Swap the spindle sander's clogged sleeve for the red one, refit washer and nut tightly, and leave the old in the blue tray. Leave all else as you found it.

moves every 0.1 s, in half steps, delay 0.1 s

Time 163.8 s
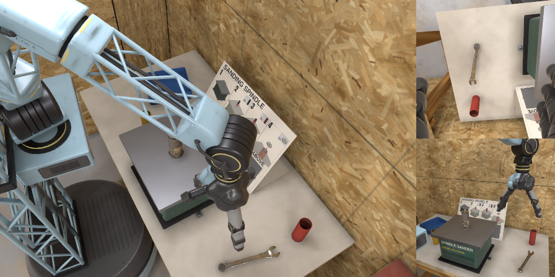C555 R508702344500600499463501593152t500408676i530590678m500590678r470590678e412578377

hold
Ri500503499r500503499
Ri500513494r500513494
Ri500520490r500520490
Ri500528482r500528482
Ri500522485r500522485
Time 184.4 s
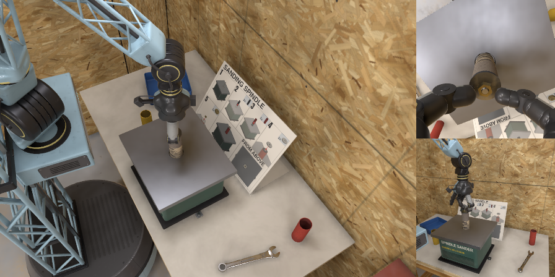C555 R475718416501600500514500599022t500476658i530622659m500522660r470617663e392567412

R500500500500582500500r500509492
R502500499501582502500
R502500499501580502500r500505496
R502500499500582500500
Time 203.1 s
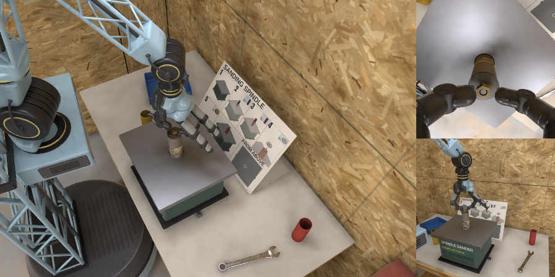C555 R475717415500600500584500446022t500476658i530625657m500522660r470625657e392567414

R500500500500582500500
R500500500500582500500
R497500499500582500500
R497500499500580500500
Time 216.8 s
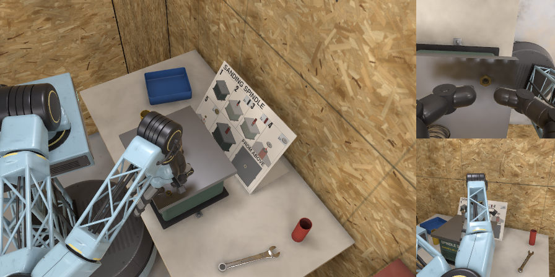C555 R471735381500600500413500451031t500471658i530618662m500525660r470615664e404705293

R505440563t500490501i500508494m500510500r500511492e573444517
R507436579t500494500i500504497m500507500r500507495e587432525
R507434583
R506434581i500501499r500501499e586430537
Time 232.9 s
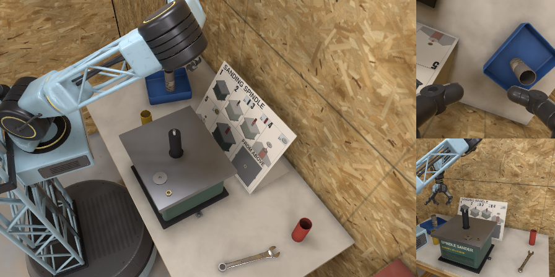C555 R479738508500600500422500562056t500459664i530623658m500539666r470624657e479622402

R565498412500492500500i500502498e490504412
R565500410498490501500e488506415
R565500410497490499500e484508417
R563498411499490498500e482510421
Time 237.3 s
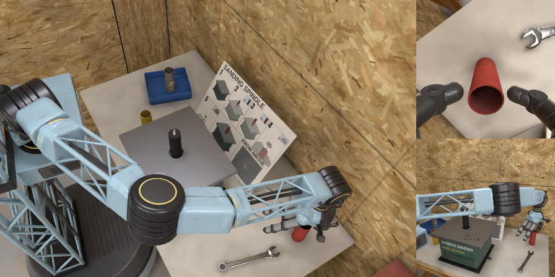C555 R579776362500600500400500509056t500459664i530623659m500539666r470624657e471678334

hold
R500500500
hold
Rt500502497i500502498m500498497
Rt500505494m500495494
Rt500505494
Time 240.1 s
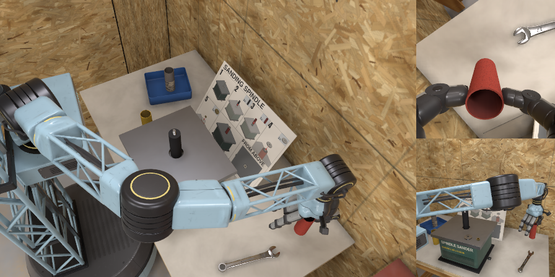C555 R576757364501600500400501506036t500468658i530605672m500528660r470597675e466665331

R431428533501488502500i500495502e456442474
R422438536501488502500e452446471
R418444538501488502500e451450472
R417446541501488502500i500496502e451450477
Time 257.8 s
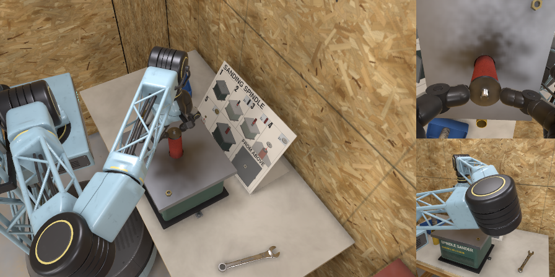C555 R474720416500600500413500451036t500468658i530594676m500528660r470596676e438670308

Re521548505
Rr500499500e521550505
Rt500502499m500497499
R500500500500498500500t500499500m500500501r500501500e499492503
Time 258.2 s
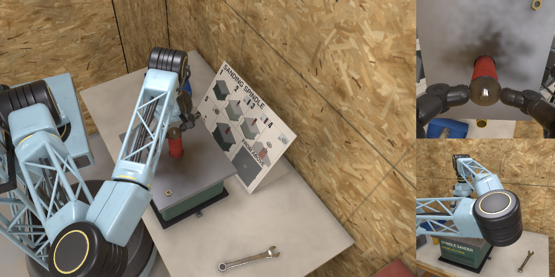C555 R474720416500600500413500451036t500468658i530594676m500528660r470595676e442679308

Rm500501500r500501500e492480498
R500498500500502500500
R500486500t500498500m500502500
R500464500t500497500i500506497m500503500r500505497
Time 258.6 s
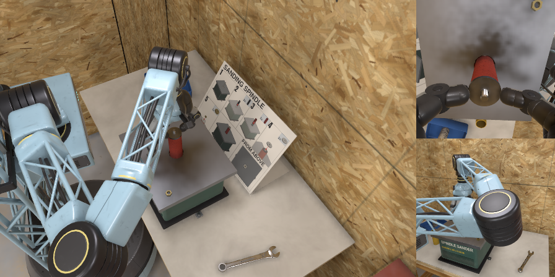C555 R474720416500600500413500451037t500468658i530594676m500528660r470596676e440676308

R499454498i500518491m500504500r500515491
R498454492i500520489r500517490e494478501
R497470481i500519488r500516490
R497490470i500512491r500515489
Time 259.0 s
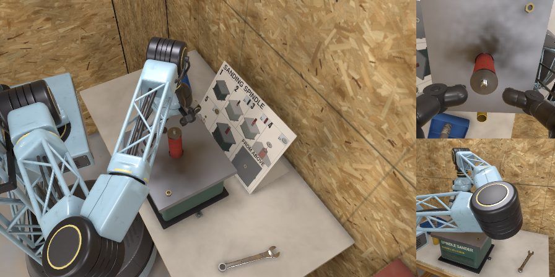C555 R474711414500600500413500451044t500465658i530611668m500532660r470610668e438671308

R497518456i500510492r500512491
R495542441i500506494
R495556429i500504496r500504496e434564459
R494562423e424572457
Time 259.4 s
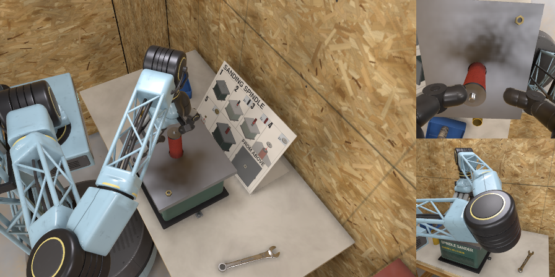C555 R473716404500600500413500451044t500465658i530622659m500533660r470624658e427681301

R493564421r500501499e420574462
R492566420
R493562424
R493554433e425552480
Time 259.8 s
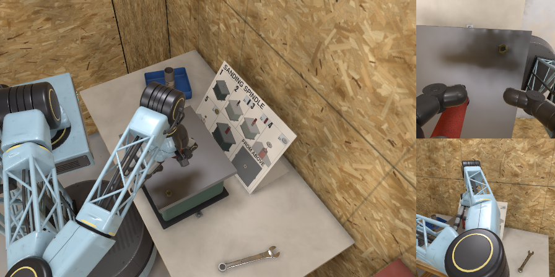C555 R472730387500600501413500451044t500465658i530624657m500533660r470625657e408696294

R496544452e455562493
R498536471e480576502
R500524488e499560507
Re505526504
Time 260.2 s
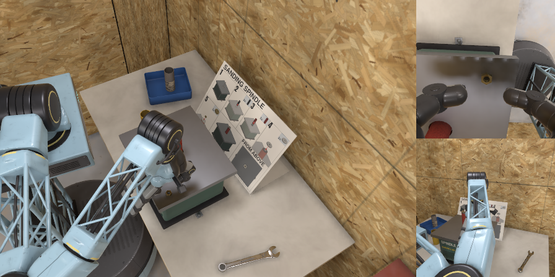C555 R471740377500600501413500451044t500465658i530624657m500533660r470625657e402710293

hold
R500498500
Rt500498500m500499500
R500506500t500502500m500496500
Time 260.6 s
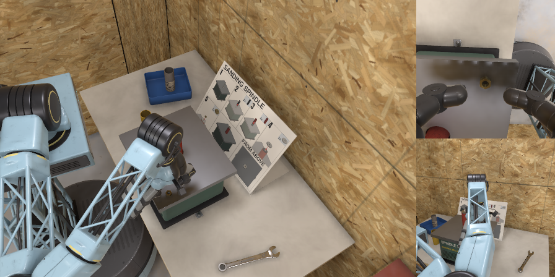C555 R471740377500600500413500451044t500465658i530624657m500533660r470625657e402711293

R499514503500498500500t500505500m500495500
R499520503t500509500m500495500
R499522503t500506500m500495500
R500520500t500505500m500495500e497518504
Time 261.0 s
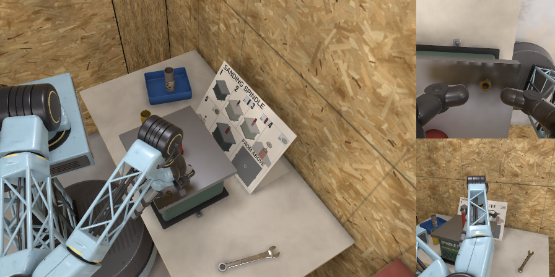C555 R470743378500600500413500450035t500470658i530624657m500528660r470625657e401713294

R500514500
R500510500t500503500e500518504
R500510500t500500499i500499501m500497499r500498501e505530509
Rt500500499i500501500m500500499r500500499e503526505
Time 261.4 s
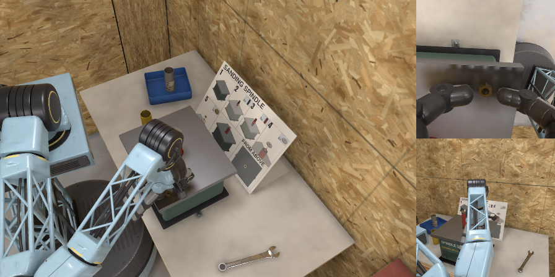C555 R470746377500600500413500451027t500473659i530624657m500523660r470624657e401718295

Rt500501499m500501500r500501499
R498500501t500501500r500502499
Rm500501501
hold
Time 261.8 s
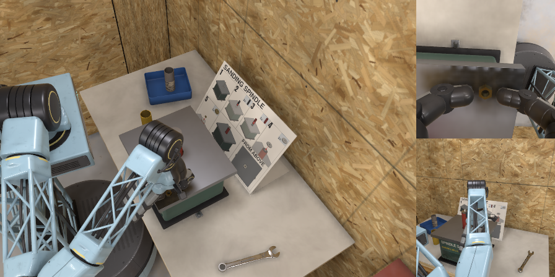C555 R470747378500600500413500451027t500474658i530625657m500524660r470626656e401719295

Rt500504500m500496500
Rt500505500m500495500
Rm500495500
Rt500504500m500495500
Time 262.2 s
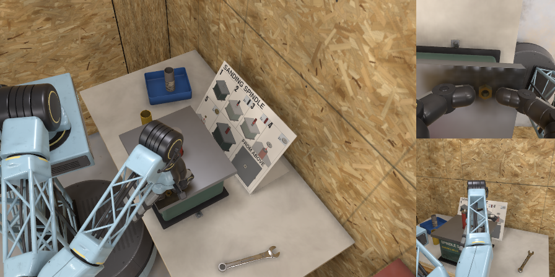C555 R470747378500600500413500451020t500477658i530625657m500521660r470625657e401719295

Rt500503500m500495500
Rt500503500m500495500
Rt500504500m500495500
Rt500504500m500495500
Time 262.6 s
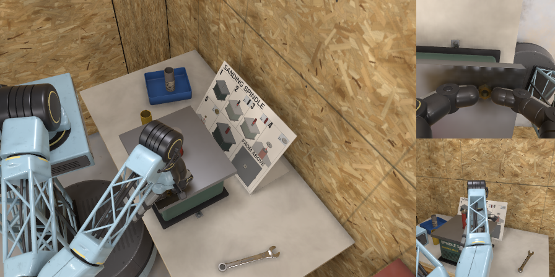C555 R470747378500600500413500451011t500480658i530625657m500515661r470625657e401719295

Rt500500499m500498499
Rt500501498i500496503m500495497r500497503
Ri500493506r500494505
Rt500504498i500493506m500494497r500492506
Ri500492506m500495498r500493505
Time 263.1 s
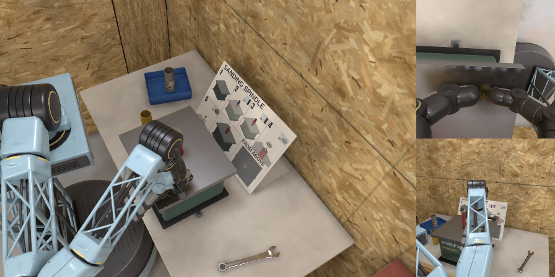C555 R470746378500600500413500451010t500480658i530619662m500514660r470619662e401719295

Ri500492506r500492506
Ri500492506m500494497r500492505
R500496500t500505498i500492505m500493497r500492505
R500488500i500492505r500492505e500472496
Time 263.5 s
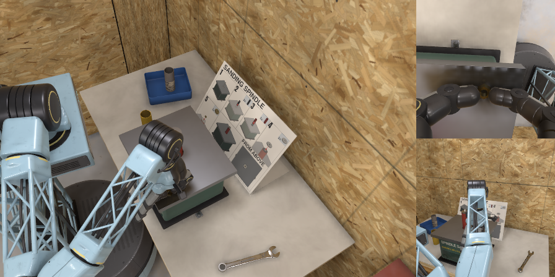C555 R470746378500600500413500451009t500481658i530610668m500514660r470610668e401718295

R501472502500496500500i500493504r500492505e502452492
R500454504500492500500i500492504r500492505e506430490
R500442509500488500500i500493504r500492504
R500434516500484500500i500493503r500492504
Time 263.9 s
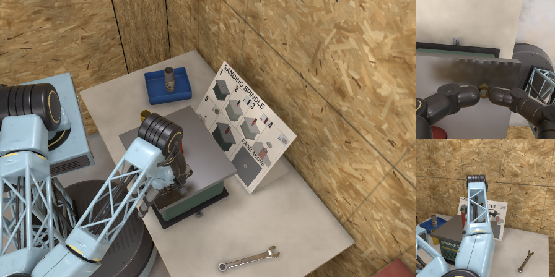C555 R470737378500600499416500446009t500481658i530601673m500514660r470601673e403705293

R499436528500482500500i500494503e541452507
R501440538500480500500e549458510
R501446552501476502500e562460516
R501450561501474502500e573460524
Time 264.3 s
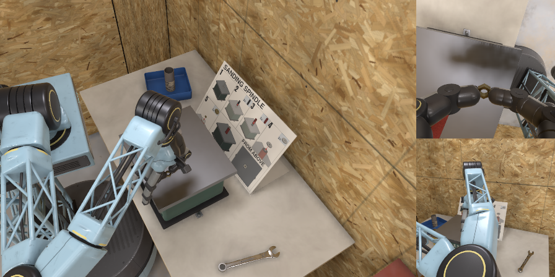C555 R471723388500600499427500432009t500481658i530595676m500514660r470595676e414695295

R502450574501470502500
R503446588501466502500
R502448590501466502500e599450551
R502454583503470501500e587462550
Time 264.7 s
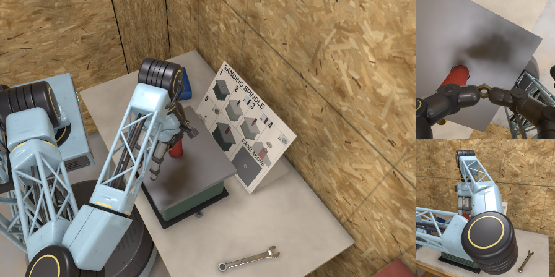C555 R472713404500600499443499418009t500481658i530595676m500514660r470595676e433684304

R501470568503478501500e562458541
R500494550502486499500e528448526
R500516534502490499500e500450509
R501530518503492501500e484462495
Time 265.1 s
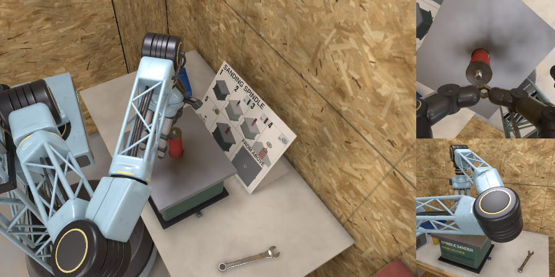C555 R472710416500600499454499411009t500481658i530595676m500514660r470595676e442673310

R499528507503494501500e480474493
R500514500
hold
hold
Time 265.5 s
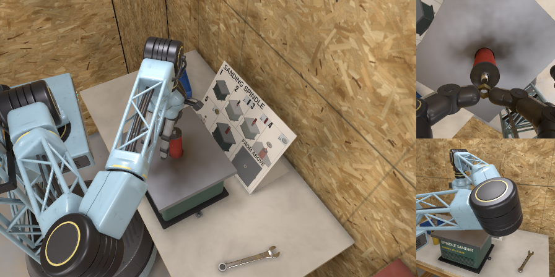C555 R472714417500600500457500410009t500481658i530595676m500514660r470595676e439669309

hold
hold
R504502498
R507502496
R509502495
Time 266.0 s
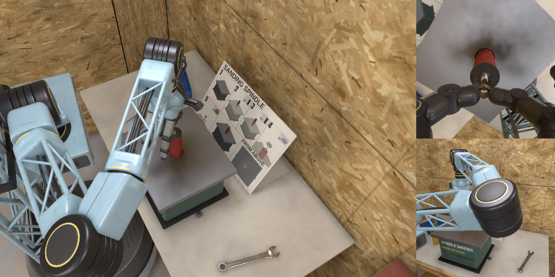C555 R473714416500600500456500410009t500481658i530595676m500514660r470595676e439670309

R507502496
R508502498
hold
R502502499
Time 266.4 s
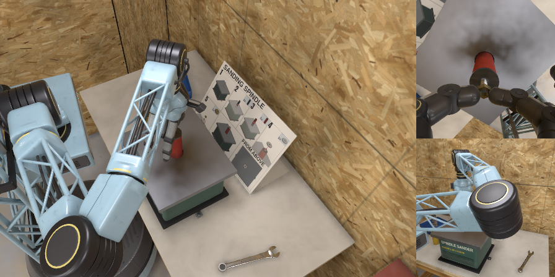C555 R474715416500600500456500410009t500481658i530595676m500514660r470595676e439671308

R500504500
R500506500
R500506500
R500506500
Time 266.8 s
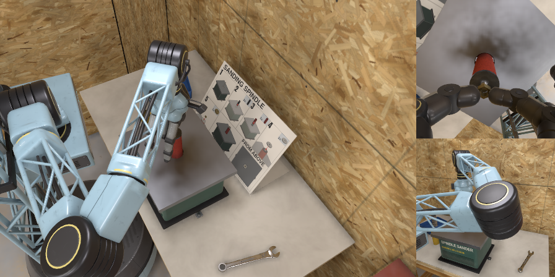C555 R474716416500600500456500410009t500481658i530595676m500514660r470595676e439671308

R500508500
R500508500
R500506500
R500500500
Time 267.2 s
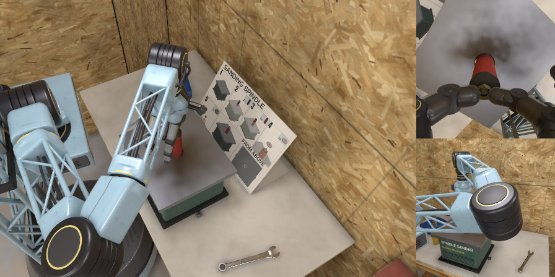C555 R474717416500600500456500410009t500481658i530595676m500514660r470595676e439672308

hold
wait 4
R500500500500508500500t500505497m500492496
R500500500500520500500m500491496r500499500
R500500500500534500500t500506497
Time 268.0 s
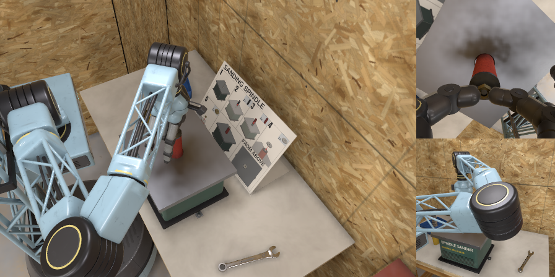C555 R474717416500600500453500412009t500481658i530595676m500514660r470595676e438670308

R498500501500548500500e486468499
R498500501500568500500
R498500501500582500500m500491495e476446502
R499500503500588500500
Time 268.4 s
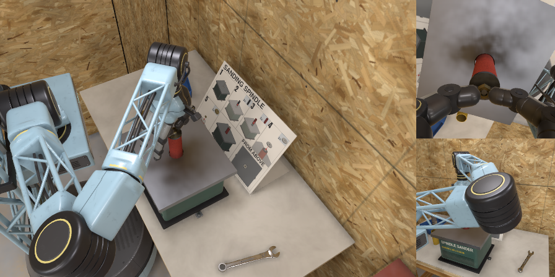C555 R474717416500600500420500439009t500481658i530595676m500514660r470594676e434660308

R501500502500588500500e473440506
R499500503500588500500e475440509
R501500502500588500500
R501500502499590498500e474438514
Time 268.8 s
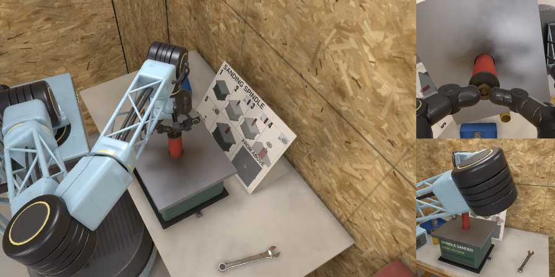C555 R474717416500600500400500502009t500481658i530595676m500514660r470594676e428647310

R502500504499590498500
R502500504500588500500
R502500504500588500500e473436522
R504500503500588500500
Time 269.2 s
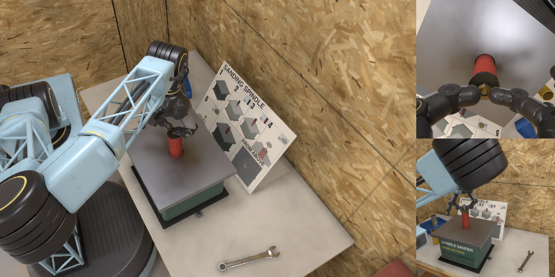C555 R474717416500600499429500570009t500481658i530595676m500514660r470594676e422632314

R504500503500590500500
R504500503500592500500e468432533
R503500501502594499500
R503500501502594499500e466432542
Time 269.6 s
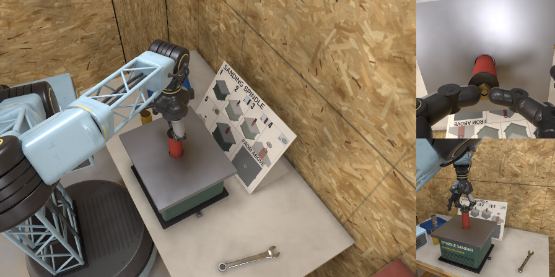C555 R474717416500600500481500598009t500481658i530595676m500514660r470594676e415617322

R503500501500594500500
R504500500500596500500e468428554
R503500501499596498500
R503502501500596500500e466430567
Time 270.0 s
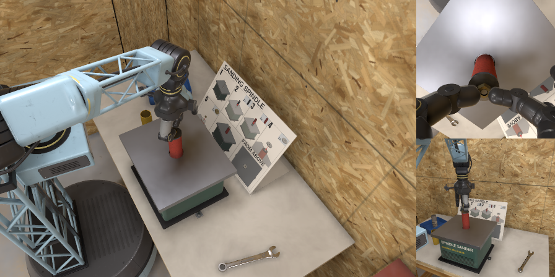C555 R475717416500600500551500586009t500481658i530595676m500513660r470594676e408601334

R502502499500598500500
R502500499500598500500e465434578
R502500499499598498500
R502502499499596498500e469442588
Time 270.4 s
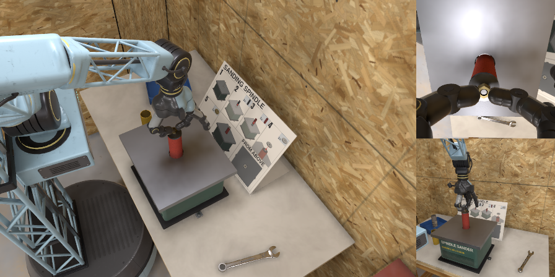C555 R475717416499600500596501530009t500481658i530595676m500513660r470594676e401586352

R500502500499596498500
R500502500500598500500
R500502500500598500500e479454598
R500502500500596500500
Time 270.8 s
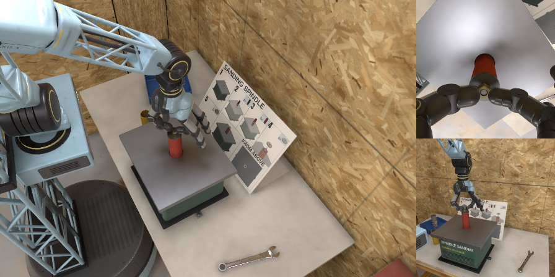C555 R475717415500600500590500457009t500481658i530595676m500513660r470594676e396575373

R499502503499596498500e483468598
R499502503497596499500
R499502503500598500500
R499502503500594500500e493488570
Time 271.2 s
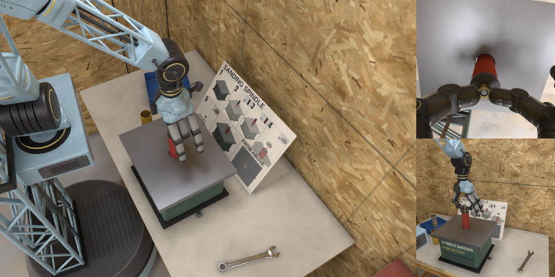C555 R475717415500600500530500405009t500481658i530595676m500514660r470594676e393569394

R499502503500564500500
hold
hold
R500500500500500500500
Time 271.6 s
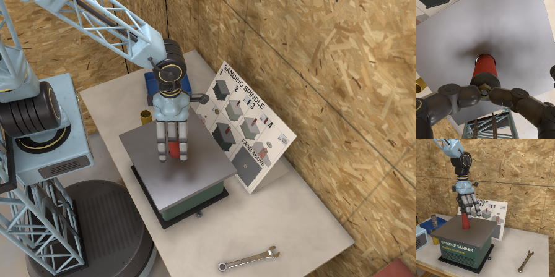C555 R474717415501600500501500400009t500482658i530595676m500514660r470594676e392568399

hold
R501500502500498500500
hold
Rt500505497m500491496
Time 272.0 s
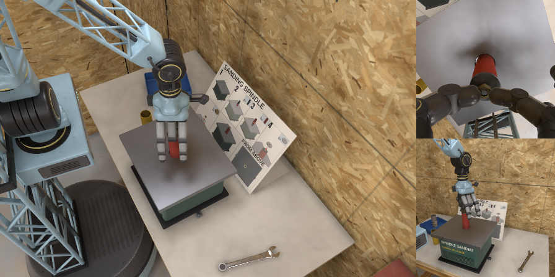C555 R475717415501600500500500400009t500481658i530595676m500514660r470594676e391568400

Rt500502498m500496498
R502502504499496503500t500499500m500499500
R502502504499492503500m500501500
R499502503501490502500m500501500
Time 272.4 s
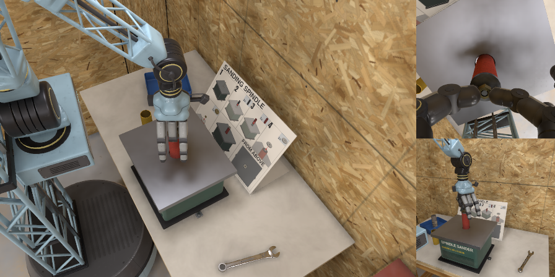C555 R475717415500600500502500400010t500481658i530595676m500515660r470594676e393569398

R497502504500466500500t500498500
R498500501500430500500t500497500m500502500e506508453
R500500500500406500500t500494500i500504498m500506500r500504498
R502502499500400500500t500496500i500516491m500506500r500515492e514522410
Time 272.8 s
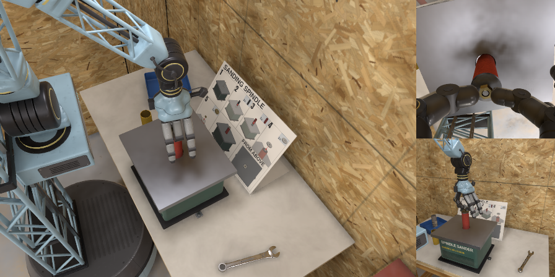C555 R475717415500600500545500411016t500478658i530595676m500517660r470595676e393570390

R501500502501400502500t500498500i500522487r500517491
R501500502501400502500i500522486m500501500r500521487
R500500500500402500500i500515489r500517488e524540398
R498500501500402500500i500509493r500512491
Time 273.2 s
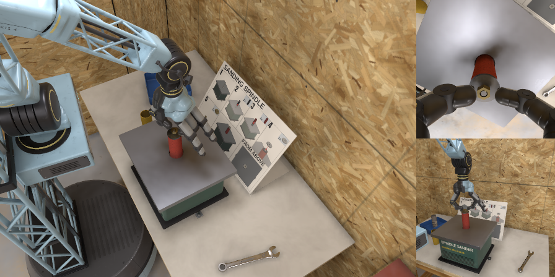C555 R475717416500600500597500475022t500476658i530621660m500522660r470619661e397577368

R500500500501402502500r500507494
R501500502501402502500i500505496e532560405
R501500502500402500500r500502498
R497500499500402500500i500502498e534568413
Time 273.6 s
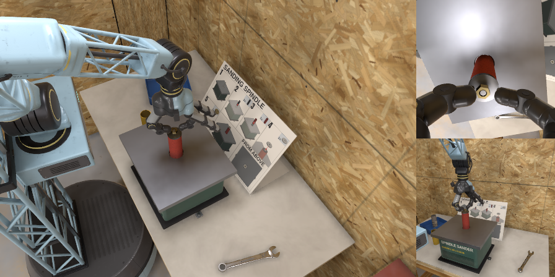C555 R475717416500600500592500540022t500476658i530624658m500521660r470624657e403590347

R498500501500402500500
R501502502500402500500
R498502501500402500500e538574436
R498500501498402501500
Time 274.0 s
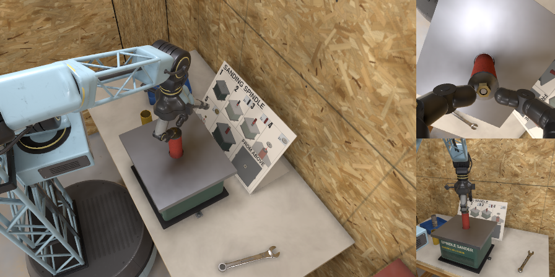C555 R475717416500600500540499591022t500476658i530625657m500521660r470624657e410606330

R497500499498404501500e539576447
R498500501500406500500
R497500499500408500500
R497500499498408501500e537572464
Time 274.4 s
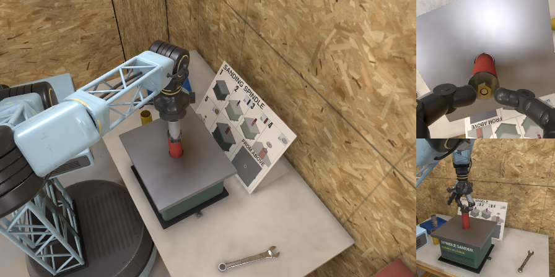C555 R474717416500600500470500595022t500476658i530625657m500521660r470624657e417622319

R498502501498408501500
R500502500500408500500
R500500500500410500500
R500500500498410501500e533564482
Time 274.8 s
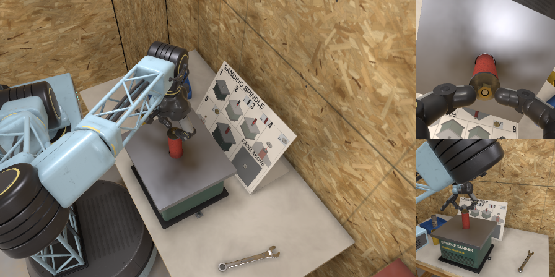C555 R474717416500600500416500554022t500476658i530625657m500521660r470624657e424637312

R502500499498412501500
R499500498500412500500e532568487
R497500499500412500500
R500502500500412500500
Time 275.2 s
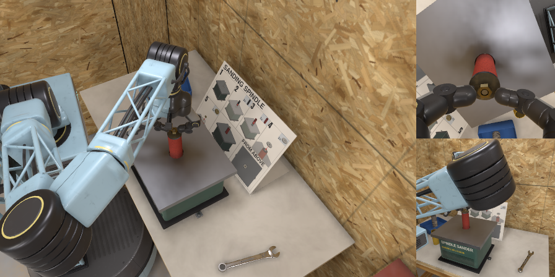C555 R474717416500600500401500489022t500476658i530625657m500521660r470624657e430652309

R502502499498414501500e529558495
R500500500498434501500
R500500500500468500500
hold
